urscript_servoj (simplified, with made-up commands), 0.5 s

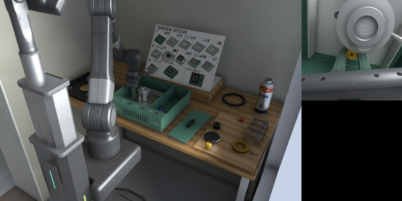R joints -24 34 104 0 42 96, 454 106 36, 0 0 -100, -95 -31 0, 23. Torso joints 374. Base. Camera -581 -654 829, 71 45 -55, 53 -85 -1
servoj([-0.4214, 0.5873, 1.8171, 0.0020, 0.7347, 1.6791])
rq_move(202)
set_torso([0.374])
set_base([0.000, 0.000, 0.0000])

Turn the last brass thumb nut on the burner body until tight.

servoj([-0.4201, 0.5864, 1.8174, 0.0015, 0.7366, 1.7620])
rq_move(254)
